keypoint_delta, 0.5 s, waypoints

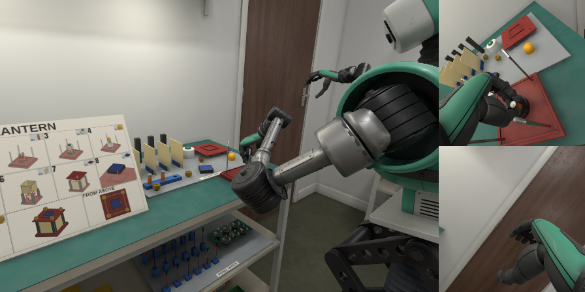R 445 85 1214, -40 77 50, -48 -64 59, 71, tips 15 4 125, 21 90 125, 4 90 125, -12 90 122, -27 91 109. L 136 347 895, 1 100 1, 76 0 -65, 6, tips 16 -36 124, 24 -58 125, 6 -56 125, -10 -42 56, -22 -42 51. Base. Camera 416, 1 30 95, 100 -4 0

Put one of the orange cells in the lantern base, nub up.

Rt500501500i500500500m500500500r500499500l500502500 L500503500496501504504501497t500492497i499505498m499503499r500500500l501501501 B500500500
